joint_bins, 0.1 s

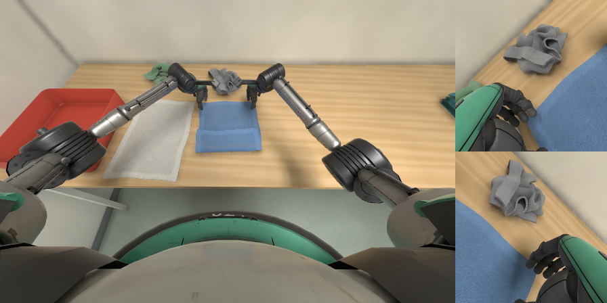R joints 45 16 -40 71 22 -64 25, 628 -106 864, -1 0 -100, 99 13 -1, 45, tips 15 17 125, 21 77 126, 4 77 125, -13 77 122, -27 79 109. L joints 55 27 -60 75 34 -59 37, 622 113 868, 0 -1 -100, -99 14 0, 44, tips 15 -17 124, 21 -76 125, 4 -77 125, -12 -77 122, -28 -79 110. Torso joints 316. Base. Head 0 57. Camera 93 0 1355, 49 0 -87, 0 -100 0

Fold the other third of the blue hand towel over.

136 122 128 110 130 135 123 118 128 128 128 128 128 128 128 128 128 128 128 128 128 128 128 132 120 129 111 131 134 120 117 128 128 128 128 128 128 128 128 128 128 128 128 128 128 128 128 128 128 128 128 128
